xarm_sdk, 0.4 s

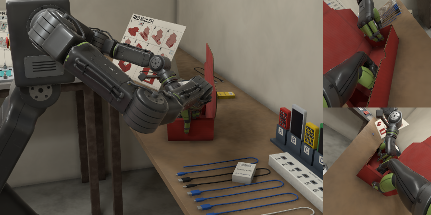R 453 -84 848, 3 16 -99, 18 97 16, 14, tips 15 32 124, 23 61 125, 5 60 124, -10 43 60, -21 41 56. L 481 53 816, 5 -13 -99, -37 92 -14, 0, tips 21 -44 80, 17 -48 125, 6 -44 75, -10 -40 66, -22 -39 59. Base. Camera -49 -1480 1471, 27 90 -35, 96 -29 -1
right.set_servo_cartesian([453.3, -83.6, 848.3, 170.5, -0.1, 169.7])
right.set_gripper_position(120)
right.move_thumb(14.7, 32.1, 124.3)
right.move_index(23.3, 61.4, 124.5)
right.move_middle(5.4, 59.9, 124.1)
right.move_ring(-9.9, 43.2, 60.2)
right.move_little(-21.3, 40.5, 56.0)
left.set_servo_cartesian([481.4, 53.5, 815.7, -171.9, -0.1, -157.8])
left.set_gripper_position(0)
left.move_thumb(21.4, -44.4, 80.3)
left.move_index(17.2, -47.8, 124.5)
left.move_middle(6.1, -43.7, 74.5)
left.move_ring(-10.2, -40.4, 66.3)
left.move_little(-21.9, -38.5, 59.3)
base.move(0.0, 0.0, 0.0)

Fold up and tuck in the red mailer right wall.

right.set_servo_cartesian([452.8, -84.7, 840.6, 170.8, -0.4, 169.7])
right.set_gripper_position(111)
right.move_thumb(14.8, 32.4, 124.2)
right.move_index(22.4, 59.8, 124.6)
right.move_middle(5.4, 58.8, 123.1)
right.move_ring(-10.0, 42.9, 61.0)
right.move_little(-21.0, 40.6, 56.1)
left.set_servo_cartesian([481.7, 53.7, 812.6, -172.1, -0.2, -157.7])
left.move_thumb(21.5, -44.6, 80.4)
left.move_index(16.4, -51.7, 126.2)
left.move_middle(5.9, -43.1, 74.2)
left.move_ring(-10.2, -40.5, 66.2)
left.move_little(-21.8, -38.5, 59.2)
base.move(0.1, 0.1, 0.0)
